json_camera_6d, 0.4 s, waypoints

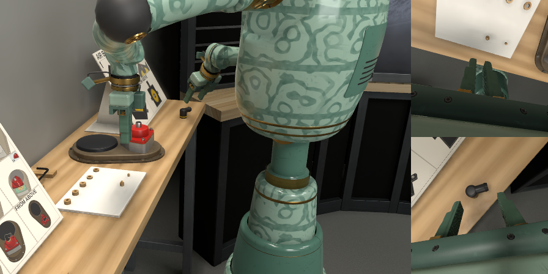R -42 -143 1667, -41 61 67, 73 -22 65, 58. L -192 0 1105, -4 93 36, 10 -35 93, 12. Base. Camera 1422, 4 -93 -37
{"right": {"position": [-0.042, -0.143, 1.667], "rotation": [-0.550, -0.757, 0.353, 0.726, -0.224, 0.650], "gripper": 0.058}, "left": {"position": [-0.192, 0.000, 1.105], "rotation": [-0.995, -0.072, 0.075, 0.096, -0.351, 0.932], "gripper": 0.012}, "base": [0.000, 0.000, 0.000]}

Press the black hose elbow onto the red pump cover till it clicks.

{"right": {"position": [-0.072, -0.099, 1.707], "rotation": [-0.599, -0.736, 0.316, 0.671, -0.246, 0.699], "gripper": 0.058}, "left": {"position": [-0.192, 0.000, 1.105], "rotation": [-0.995, -0.072, 0.075, 0.095, -0.350, 0.932], "gripper": 0.012}, "base": [0.000, 0.000, 0.000]}
